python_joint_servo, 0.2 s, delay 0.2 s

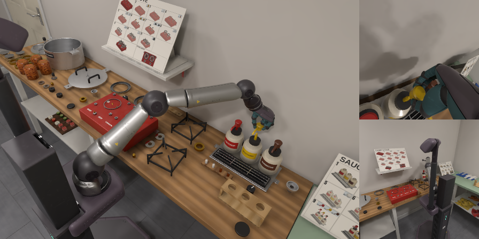R joints 23 53 -27 35 14 58 17, 681 -404 219, 4 1 -100, 61 -79 1, 20, tips 15 27 124, 24 61 126, 6 62 125, -10 43 56, -22 42 51. Torso joints 615. Base. Camera -203 -621 942, 60 46 -65, 64 -77 5
arm.servo_j([0.403, 0.921, -0.478, 0.609, 0.237, 1.014, 0.295])
arm.gripper.move(0.020)
arm.move_thumb(0.015, 0.027, 0.124)
arm.move_index(0.024, 0.061, 0.126)
arm.move_middle(0.006, 0.062, 0.125)
arm.move_ring(-0.010, 0.043, 0.056)
arm.move_little(-0.022, 0.042, 0.051)
torso.move(0.615)
base.move(0.000, 0.000, 0.000)

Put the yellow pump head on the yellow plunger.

arm.servo_j([0.385, 0.914, -0.478, 0.689, 0.234, 0.942, 0.301])
arm.gripper.move(0.005)
arm.move_thumb(0.018, 0.048, 0.117)
arm.move_index(0.021, 0.047, 0.121)
arm.move_middle(0.006, 0.054, 0.122)
arm.move_little(-0.021, 0.041, 0.052)
